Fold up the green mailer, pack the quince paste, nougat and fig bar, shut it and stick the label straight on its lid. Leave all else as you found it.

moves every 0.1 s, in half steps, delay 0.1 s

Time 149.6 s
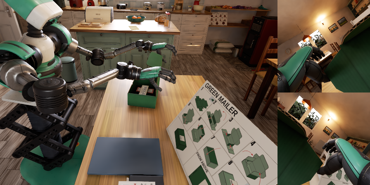C532 R536601433571571495570429494066t514507625i521587626m504587625r488587622l472589609e434577368 L555600524568571479432571518065t514493624i521413626m504413625r488413622l473412610e429615553

R475498520 L470500490
R471498521t504500500 L467498489t504500500
R468498521 L466500490t506500500
R469498522501498502500t509501500 L465500489500502503500t509499501
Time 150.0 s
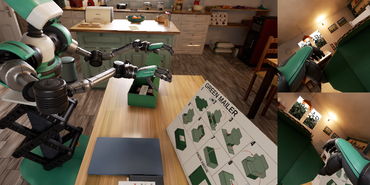C532 R531601436571571495570429494066t509506624i521587626m504587625r488587622l472589609e434578368 L549600523568571479432571519066t509494624i521413626m504413625r488413622l473412610e425618555

R472498526505496504500t510501500e500492500 L465498486498504504500t510499501
R475498530509492509500t511501500 L467500479495508511500t511499501
R482498533512486513500t509501500 L473500473493514518500
R487500537514482519500 L476502468492520523500t507498500
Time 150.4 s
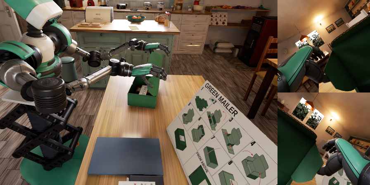C532 R526601442567575503575434496065t517507624i521587626m504587625r488587622l472589609e433576367 L542600520562574474429567522066t516494624i521413626m504413625r488413622l473412610e422619558

R493500538517480520500 L480500465492522526500
R495498538516482515500t499503501r500498500l500498500 L481498467491518521500t499497500i500501500m500501500r500502500l499500500
R494496532518484507500t497508501i500498500m500498500 L482496471488516514500t497490500i500505500m500503500
R491494529517486503500t498512500i499495500m500497500 L484496475484514509500t498483499i500509500m500505500
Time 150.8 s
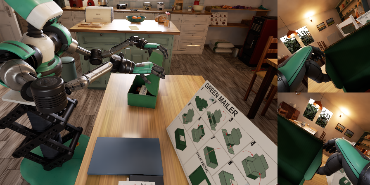C532 R525601450557580520581442499064t515508624i521587626m504587625r488585622l473587609e433576367 L538601513546580461423558528062t515491624i521415626m504414625r488414622l473414610e425616558

R492496526518488501500t501517499i499492500m500496500r500496500l500499500 L486496478483512507500t501481498i500510499m500506499
R495498524513490501500i500494500l500497500 L489496481486510505500t502504500i501498500m499500500
R497500512507494500500t503509499i500494500m500496500r500495500l500495500 Lt503511501i501494500
Rm500495500r500493500l500492500 Lt504515501i501492501
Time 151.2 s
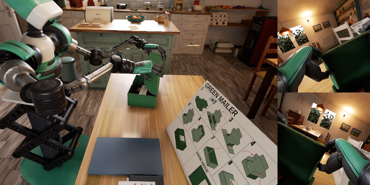C532 R523600454555578531582443499046t513521624i520580626m504582625r488581622l473583609e433578366 L535600509540578451423557528057t512488624i521416625m504416625r488415622l473414610e425616557

Rt502502500l500493500 Lt505511500i500497500
Rt502501500m500497500r500495500l500495500 Lt505507500
R494502505501498494500t502500500l500498500 L493502500498502494500t503498500m500501500r500502500l500501499
R482504506500494483500t502496501i501501500m500501500r500502500l500503500e490512490 L480506500494506485500t502485500i500505500m501503500l500501499
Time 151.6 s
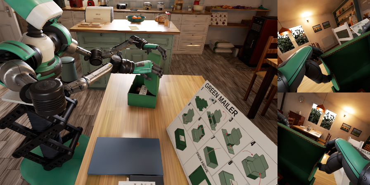C532 R523600455555577532581442500044t513520624i520579626m504578625r488575622l473577609e432578366 L535600509541577451424559529065t514495624i521415625m504416625r488415622l473415610e425617557

R471508508500490476500t502492501i501503500m500504500r500507500l500506500 L468508501492508479500t502472497i499511499m501507499l500500499
R467508509500488473500t502491501i501503500r500508500l500506500 L466508500491510474500t503464493i499517498m500509498l499498498
R467512512500488476500t503494500i500499500m500501500r500504500 L467506502491510477500t503476496i500512499m500508499r500507500l499504498
R469514508499490481500t504497500i500499500 L470510502494510482500t502514502i501495501m500497501r500502500l499500498
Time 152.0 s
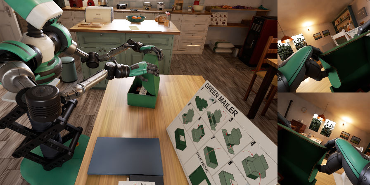C532 R517601456565567536570429506054t512513625i521582626m504582625r488582622l473583609e429583362 L529602509548567444436571530026t514467621i520427624m504425624r488418622l473418610e417624558

R470516507498490487500t505498500 L471512504498510487500t502525503i501491501
R470514507497488490500t506499500 L471514504499512488500t502528502i501490501
R473516507497490492500t503504500i500498500m500499500r500495500l500496500 L472516503499510491500t502515500i500497500m499500500r500501500l500501500
R473516507498492497500t502512499i500494499m500497499r500494500l500494500 L474516502500508497500t502502500m499500500r500502500l500503500
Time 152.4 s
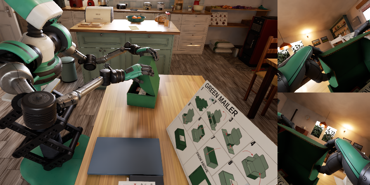C532 R512604458568562539563424512054t514512624i521581626m504581625r488581622l473583609e425587360 L523604509550562439445577533060t514494624i521417626m504420625r488419622l473417609e411628558

R476518505498496501500t502521497i500489499m500495499 L475518503503506500500t501484499i499506499m500503499r500505500l500505500
R478518506497496502500t502521496i500488499m500495499e495498494 L476516505504504502500t502470497i499513499m501505499
R479516505496498505500t502512498i500492499m500498500 L481514504505502504500t503460491i499519497m501509498
R484512505497500512500i500491499m500496500r500494500l500495500 L485512503507498510500t503470492i500515498m500506499
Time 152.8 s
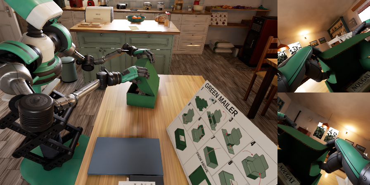C532 R507608459566564540564425515032t514529622i521576625m504575624r488576622l473578609e424587359 L518608510547564440445575537031t514471622i520425625m504425624r488424622l473422609e408629560

R488510501495504516500t502500501i500494500r500493500l500494500 L487510502509498513500t502486496i500512498m500507499r500503500l500503500
R490508503495504516500t502498501i500496500l500494500 L487508502511496515500t501504502i500508499m500504500r500508500l500508500
R490506503494504519500t501499500i500499500m500501500r500500499l499500500 L488506501513498518500t500503502i500504500m500501501r500504500l500503500
R491500501492502526500t500502499i500502500m500502500r500505500l500504500 L491502501518498521500t500499499i500499500m500497500r500497500l500497500
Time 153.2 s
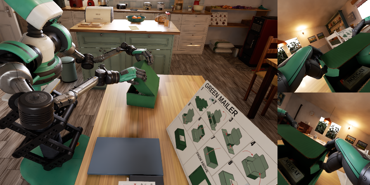C532 R504610459557574535574435516032t513526623i521572625m504573624r488570622l472572609e425584359 L515610511540575447436564542020t513466621i521429625m504431624r488429622l473427609e407626565

R492496499489502533500t501502499i500504500m500503500r500506500l500506500 L494500502520500525500t501498498i500497500m500496500r500493500l500493500
R492496499489500533500t501500500i500504500m500504500r500506501l500505500e512450506 L493498500522500526500t502499499i500497500m500496500r500493500l500494500
R490496500489500533500t502499500i500503500m500504500r500504500l500504500 L491498501522500526500t502501500i500498500m500496500r500495500l500496500
R492496499489500533500t502497500i500503500m500504500r500504500l500504500 L492496503522500526500t502502500i500498500m500496500r500496500l500496500
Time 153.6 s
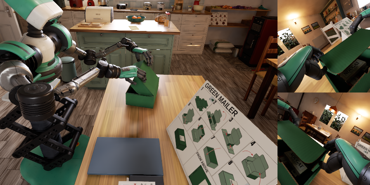C532 R502610458538588529587455521036t512526623i521577625m504578625r488577622l473579610e428575360 L513610512525588459425544550026t513465620i521423625m504426624r488421622l473420609e413619569

R493494500488502534500t502497500i500503500m500503500r500504500l500504500 L494496502522500526500t502503500i499498500m500496500r500496500l500496500
R494492502488502534500t503485501i500509500m500509500r500509500l500509500 L494494502523498525500t503519503i500491500m500490501r500492500l500492500
R494490502488504534500t503475501i500514500m500514500r500513500l500509499 L493492500523498525500t504531504i500484500m500485501r500487500l500489499
R494490502489504533500t502475501i500515500m500514501r500514499l501509498 L494490499524498527500t505537502i500479499m500483501r500486500l500489497
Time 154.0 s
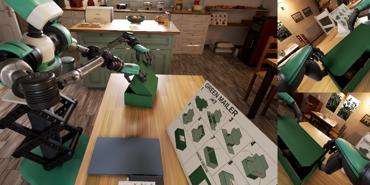C532 R500610458519596522595476522058t515513624i521586625m504586625r488586622l472588610e431568364 L512609513511595472419525554051t515481623i521413625m504416625r488413622l473411609e420611569

R494490502488504531500t500486501i500508500m500508501l500507497 L495490496522496526500t504534498i500483499r500491500l500494498
R496490501488504531500 L496490498523496525500t500511499i500491499m500493500r500498500
R497492502490502527500r500501500e517474530 L496492498517498520500t498497501i500504501l500501501
R497496502t500501500e508486514 L497494500510500510500t497491502i500509501l499500500
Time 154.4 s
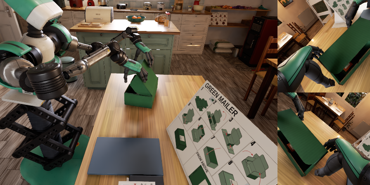C532 R499608458499599514598498521081t515499625i521596625m504594626r487595621l473591608e435563370 L510608513494599487416502554091t517506623i521398624m504403625r488405622l473405607e428603565

Ri499498501e501498502 Ll500499500
Ri499498501 Li501506500m500502500
Ri499497501 Li500504501m500503501
Lt500499500i500504501
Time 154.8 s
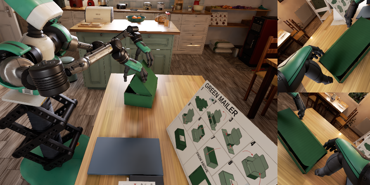C532 R498608458498599513598500521080t515500624i521595626m504594626r487595621l473592608e435563371 L510607513493599488416500554081t515501625i521405625m504405626r488406622l473404607e429603565

Ri500497500 L498500501m500502500
hold
L498500501
Li500504500
hold
Ri500498500
R500498500500502503500t500498500i500501500m500502500r500502500l499505498 L498498501501500502500t500502500i500500501m500498500r500498500l500499499
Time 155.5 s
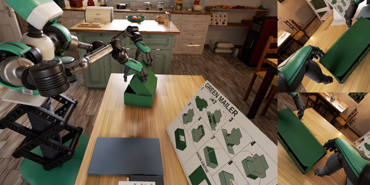C532 R498608458498599513598500521079t515500624i521594625m504594626r487595621l473592608e435563371 L510607513493599488416501554078t515500625i521407625m504406625r488406622l473404607e429603565

R498488501498504514500 L500488500507500512500
R494478502497506527500t500498500l499505498 L502480496513500525500i500499501m500498500
R495472504498508534500i500501500 L504474495515500531500
R495476504498510534500t500501500i500499500m500498500r500498500l500501500 L501474494515498531500t500499500i500498500m500501500r500501500l500501501
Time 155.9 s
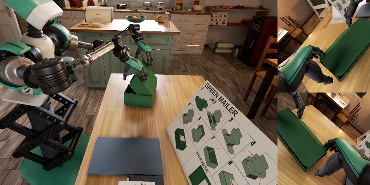C532 R497605459486598512598512518083t515498624i521596625m504596626r487596621l472596607e438561375 L510605513482598494416488553082t515502624i521405626m504404625r488404622l473403606e435597560

R495484506505518521500t500505501i500497501m500499500r500494500l500496502 L498480494505488521500t500495501i500501500m500502500
R496492508510528507500t500508501i500495501m500499500e500492503 L497490492495476511500t500490501i500503500m500503500
R499498508513532501500t500507501i500495501m500499500e494496492 L497498492488468504500t500499500i500499499m500501500l500499500
R500498510513534498500 L497496492487466502500t500499500i500499500m500501500l499500500
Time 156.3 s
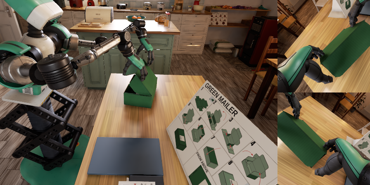C532 R496602460476595520597524504077t515503625i521594626m504595626r487591621l472593608e438559377 L509602512469595492413476544074t515496625i521407626m504407625r488405622l473404607e437594557

R501500509513534498500t500502500i500497500r500499500 L497500492486466505500t500505499i500499499m500499500
R500498507513534498500t500494499i500501500r500504500l500504499 L497500492486466505500
R500498507513532498500i500502499 L497498492486466505500l500499500
R499500508512530496500t500497499i500500499m500500499r500497500l500496501 L495498494488468501500t500499500i500502500m500503500r500502500l500503501
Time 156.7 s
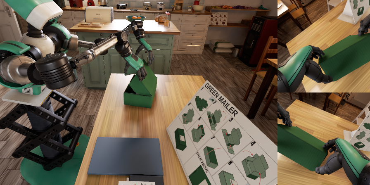C532 R497602462484593534596523483076t515503625i521592626m504595626r487592622l472594607e438560376 L509602510471593476406477523079t515500625i521406625m504406625r488405622l472406607e435598559

R499504506506520491500t500502500i500497500r500495500 L496502495491480491500t500495500i500506500m500505500r500507500l500505502
R498508504497508482500t500504500i500495500r500495500l500496501e497490500 L499508498497492482500i500506500m500505500r500504500l500502501
R500508503492502479500t500504500i500494500m500500501r500497500 L499510498499498478500t500496500i500506500m500505500r500504500l500504501
R500508503491500477500t500503500m500500501 L497510500498500477500t500501500i500501500m500500501r500499500
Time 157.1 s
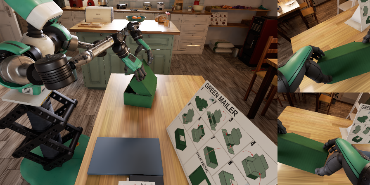C532 R498603464498593536595513472073t515504625i521588625m504595625r488588622l474585610e437559376 L509603509483593468402487512070t515496624i521412625m504411625r488409622l472409609e431602562

R500510500491502477500t500503500r500498500l499503499 L497510500498500474500t500493500i500504500m500501500r500500499l500505501
R500510500491502477500t500503500i500498500m500498500r500498500l499502499 L499512498500500476500l500503500
R500510500492502479500t501514500i500492500m500494500r500498500l499502499 L502510499499498478500t500492500i500504500m500503499l500503500
R503508500494502482500t500503500i500495500m500496500r500495500l499501499 L504508499497496482500t500493500i500504500m500504500r500502500l500504500e476514518
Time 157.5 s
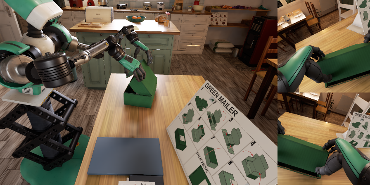C532 R498605463513594530595496470065t515509625i521585625m504593625r488586622l474584611e438559376 L509605508499595467401504512063t515492624i521416625m504412625r488410621l473415609e425607566

R504508499495502484500t500503500i501500500m500492500r500495500l499502499 L504508499497496482500t500493500i500504500m500504500l500504500
R503506500495502484500t499497500i500502500m500488500r500493500l499500498 L503506498497498482500t500493500i500504500m500504500l500504500
R502504499496502488500i500502500m500488500l499496498 L502504499498498487500t500493500i500504500m500503500r500502500l500503500
R502502499499502491500t500504499i500496500m500500499r500499500l499499498 L502504499499498491500t500494500i500504500m500504500l500503500
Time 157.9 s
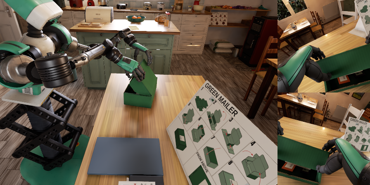C532 R499606463524593527594485469058t515511625i521584625m504583626r488579622l473581610e438559376 L511606508511593466402515510054t515487625i521420625m504416625r488411621l473419609e421610569

R502504499498502494500t501519497i500489499m500499499 L502504499497498492500t500494500m500504500l500503500
R502504499498504494500t502532493i500482498m500496498 L502504499497498492500t501494499i500503500m500504500r500502500l500503500
R503500500499504491500t503533491i499481497m500491499r500498500l500498500 L502502499498498494500t501494499i500503500m500504500l500503500
R503500500t502521494i499483497m500490499r500497500l500496500 L502502499499498496500t500495499i500504500m500505500l500503500
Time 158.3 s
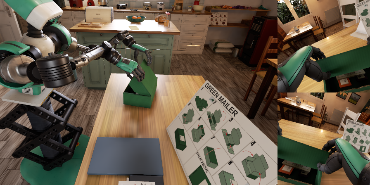C532 R500607463528592525593481467036t516528622i521576625m504581624r488579622l472582609e438560377 L511606508516592464402520509046t515482624i521423625m504419625r488413621l473422609e419611569

R500500500499500496500t501511497i499482496m500489498r500492500l500491500 L502502499499498496500t500495500i500505500m500505500r500501500l500503500
Rt500509498i500485497m500489498r500491500l500491500 Lt500494499i500505499m500505499r500502500l500503500
Rt500504500i500490499m500495500r500492500l500492500 Lt500493499i500506499m500505499l500504500
Rt499501501i500495500r500494500l500495500 Lt500492498i500506499m500506499r500502500l500504500
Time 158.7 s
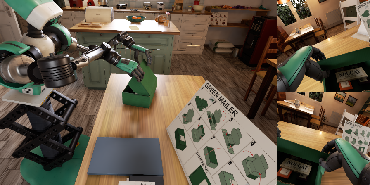C532 R500607463531592525592478467019t516535622i521566624m504571623r488570622l473572609e439560377 L512607508518592464403522508033t515475623i521429625m504424625r488415621l473427609e418612570

Rt499497501i500498500m500501501 Lt500493499i500505500r500502500
R492500503499502498500t499495501i501500500 L496500501500502500500t500507502i500496501m500502501r500511500l500496500
R482502506499506498500t499495501i500501500m500502501 L490502503500506497500i500494501
R475510506499506491500 L484510505499506491500t500510502i500494501m499501501
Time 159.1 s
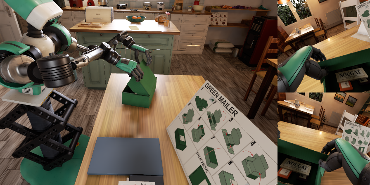C532 R499607463532592524591477466028t515528623i521568625m504573625r488567622l473569609e439560378 L511607508518592464403523509034t515476624i521428625m504426626r488424621l473426609e418612570

R475518506495504484500 L480518507497502485500t500506500i500498500r500502500
R478524506494500478500i500499500 L479522505495500479500t500504500m499501500
R478526506494500478500t501502499 L478526506495500476500
R479528505495500479500t501501499i501500500m500500499r500502500l500502500 L479528505496500478500t499500500m500500499
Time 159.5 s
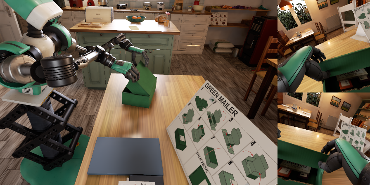C532 R495610464543588521587465465032t514525624i521569625m504574625r488567622l473569609e440562380 L508610509528588462406534510041t515482624i521426625m503426626r488426621l473424609e407616575

R482528506494500482500t501502499m500499499r500501500l500501500e511508515 L481526504494500482500t500498500
R485524503497500485500t500501500m500500499r500502500l500502500e509504519 L484524505495500486500t500497500m501501499
R486522505498500487500t500501500i500501500m500501500r500502500l500502500e509508516 L487522502496500488500t500499500
R490520503498500487500 L490520503496500488500t500495500i500502500l500505500
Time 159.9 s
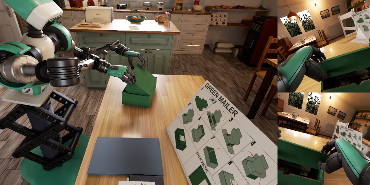C532 R491615465554582518582454467034t514524624i522570625m504576625r488568622l473571609e442563383 L504615510539583459411546509041t515482625i521426625m504424625r488425621l473424609e398619577

R490522503496500488500t501501500 L490522503496500488500t500492499i500504500m500504500
R494514502499500491500 L493514500497500492500
L497508500l499502500
Ri499500500 Lt501493499i500502500m500505499r500501500
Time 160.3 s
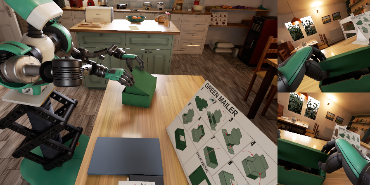C532 R490618465560578517579447467035t514524624i522571625m504577625r488570622l473572609e443565385 L503618510545579457415552508039t515480625i521429625m504424626r488424622l473429609e393621577

Ri499500499 L500502500500500500500t501494499
Rt501502499 Lt501496500i500500499m500504499l500501500
Rm500499499 Lt501497500i500499500
Rt501500500i500501500r500501500l500501500 L502502499t501498500
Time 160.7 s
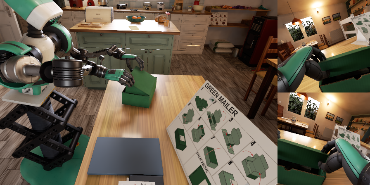C532 R490618465560578517579448467035t515525623i521572625m504577625r488570622l473572609e443565385 L503618510545578457415553508039t515480625i521429625m504424626r488424622l472430609e393621577

R496506501t501500500 L496506501500500503500t500499500m500502500r500501500
R490512503500498503500t501499500m500501500r500502500l500502500 L490514503501500504500t500500499i500501500m500499500r500499500l500499500
R488514504499494513500t501492501i500506501m500506501r500510500l500509500 L488516504507504512500t500501500i500499500m500499500l500498500
R490510500498488524500t500489501i500506501m500506501 L491514504514510522500t500501500m500499500r500498500l500497500
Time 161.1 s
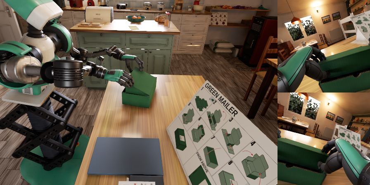C532 R488620466556581518581450469039t515522624i521574625m504579625r487573622l473575609e443566385 L501620511542581458414550509043t515483624i521428626m504421626r487422622l472430609e392620578

R493508498496484532500m500505501r500507500e481482464 L495510506517516527500t500501500i500498500m500499500r500499500l500497500
R494508495498484534500t499497500i500501500m500500501r500501500l500501500e480478465 L495510506518518529500r500499500
R493510498493486525500t500496500i500505500m500503500r500504500l500503500e487484479 L495512506517516520500t500505500i500491500m500495499r500494500l500490500
R492516499488488511500m500501500 L492518506516512505500t500506500i500491500m499495499l500490500
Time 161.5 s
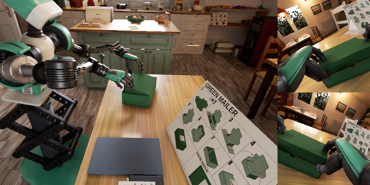C532 R486623465535591520593468481054t515513624i521580626m504584626r487581622l473583609e440563379 L499623512522592466409531526051t515486625i521422626m505416626r487418622l472422610e399612581

R491518501483488500500m500500499l500503500 L491522504517510493500m499496499r500496500
R491520501480490497500t500499500i500501500r500501500l500502500 L492522503516510488500t500501500i500498500m499499500r500501500l500496500
R493522500478494501500m500498500 L494522502517506490500t500501500i500499500m499500500r500501500l500497500
R496524501478498504500 L496524501520502493500t501500500m499500500l500498500
